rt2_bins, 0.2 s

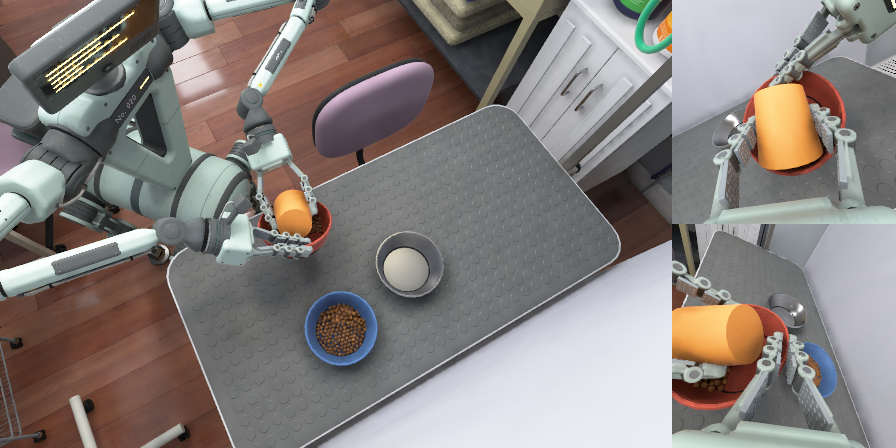R 583 -165 1003, 78 37 -50, 55 -80 26, 6. L 537 -100 983, 66 -67 -34, -74 -64 -19, 72. Camera 734 -391 1779, -13 35 -93, 93 37 1

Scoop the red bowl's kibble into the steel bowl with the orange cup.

0 130 126 124 139 133 128 254 130 125 126 154 143 128 108
